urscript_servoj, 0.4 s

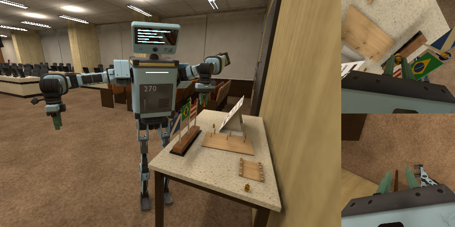R joints 34 84 -24 90 -96 93 90, 356 -599 239, 0 0 -100, -100 -4 0, 38. L joints 128 43 -118 109 -70 78 47, 417 219 325, 1 0 -100, -19 -98 0, 20. Torso joints 520. Base. Camera 1283 -308 568, -90 32 -31, 33 94 2
servoj([0.5953, 1.4613, -0.4218, 1.5659, -1.6690, 1.6288, 1.5738]) # right
rq_move(167) # right
servoj([2.2361, 0.7548, -2.0590, 1.9019, -1.2303, 1.3614, 0.8191]) # left
rq_move(209) # left
set_torso([0.520])
set_base([0.000, 0.000, 0.0000])

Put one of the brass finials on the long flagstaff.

servoj([0.5943, 1.4626, -0.4218, 1.5673, -1.6683, 1.6280, 1.5746]) # right
servoj([2.4074, 0.7816, -1.9804, 2.0097, -1.0714, 1.4882, 0.9324]) # left
rq_move(215) # left
set_base([0.000, 0.000, 0.0001])
